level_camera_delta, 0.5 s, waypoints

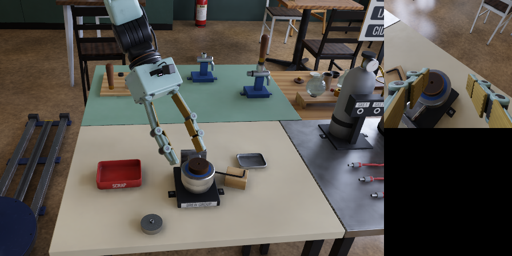R 8 559 743, 45 73 -52, -76 1 -65, 78. Base. Camera 1484, 3 55 83, 100 -5 0

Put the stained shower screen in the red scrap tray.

R528531516490478491500
